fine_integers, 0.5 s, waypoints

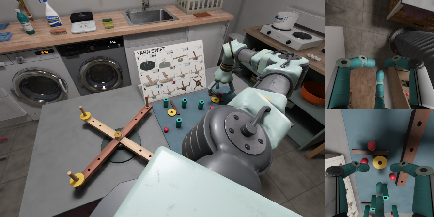R 116 -780 71, 0 0 -100, -38 92 0, 53, tips 0 -34 136, 30 17 135, -30 17 135. L 381 317 296, 0 0 -100, 3 -100 0, 22, tips 0 19 133, 17 -10 133, -16 -9 133. Base. Head -61 47. Camera 62 -72 634, 33 -59 -73, -87 -49 0
11601,-78003,7134,-6119,30814,53,5252,0,-3431,13585,2973,1692,13514,-2982,1687,13520,38143,31690,29576,-31412,-421,42,2226,0,1887,13276,1700,-963,13275,-1643,-950,13292,0,0,0,-10571,8195

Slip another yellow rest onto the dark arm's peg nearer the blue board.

11338,-78131,5796,-5993,30862,-9,5293,0,-3428,13586,3002,1701,13525,-3013,1695,13530,38122,31720,29543,-31415,-421,47,2237,0,1941,13313,1690,-950,13274,-1627,-1012,13324,9,9,2,-10568,8196
